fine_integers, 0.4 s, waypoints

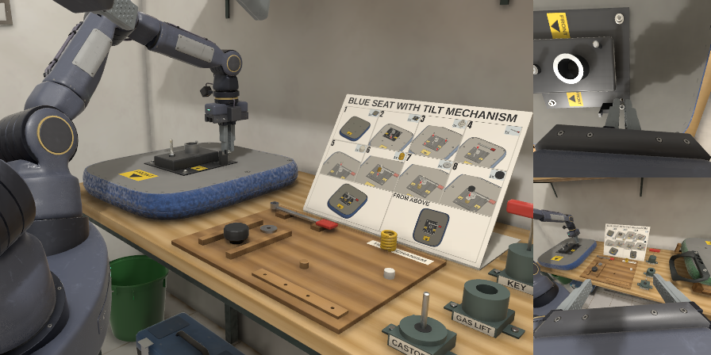R 283 -345 415, 62 67 -41, 75 -66 5, 110. L 468 543 111, 0 0 -100, 91 42 0, 8. Base. Camera 248 -724 391, 24 93 -28, 97 -25 0
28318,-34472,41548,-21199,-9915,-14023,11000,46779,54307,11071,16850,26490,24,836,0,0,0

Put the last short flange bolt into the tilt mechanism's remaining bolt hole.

28330,-34454,41549,-21190,-9915,-14035,11000,46850,54157,10888,16915,26449,17,47,3,1,0
